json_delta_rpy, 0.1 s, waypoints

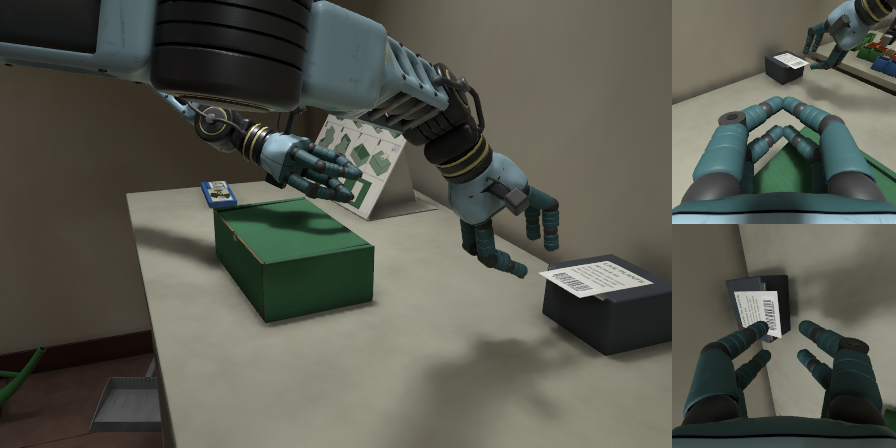R 674 -333 124, 59 -17 -79, -76 22 -61, 30, tips 19 -23 131, 19 23 131, -19 23 131, -19 -23 131. L 593 -65 152, 55 -78 -30, -81 -59 6, 0, tips 19 5 131, 19 -7 132, -19 -7 131, -19 5 131. Base. Camera 123 -787 391, 50 80 -33, 85 -53 1

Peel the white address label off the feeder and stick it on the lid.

{"right": {"position": {"x": 0.2, "y": 0.3, "z": 0.1}, "rotation": {"roll": -0.1, "pitch": 0.4, "yaw": 0.3}, "thumb": {"thumb_x": 0.0, "thumb_y": 0.1, "thumb_z": 0.0}, "index": {"index_x": 0.0, "index_y": -0.2, "index_z": 0.0}, "middle": {"middle_x": 0.0, "middle_y": -0.2, "middle_z": 0.0}, "ring": {"ring_x": 0.0, "ring_y": -0.3, "ring_z": 0.0}}, "left": {"position": {"x": 0.1, "y": 0.1, "z": -0.1}, "rotation": {"roll": -0.1, "pitch": 0.0, "yaw": 0.0}, "grip": 0.01, "thumb": {"thumb_x": 0.0, "thumb_y": -2.6, "thumb_z": -0.7}, "index": {"index_x": 0.0, "index_y": 6.9, "index_z": -2.9}, "middle": {"middle_x": 0.0, "middle_y": 4.4, "middle_z": -1.6}, "ring": {"ring_x": 0.0, "ring_y": -5.6, "ring_z": -2.0}}, "base": {"forward": 3.2, "left": -23.0, "turn_left": 1.4}}
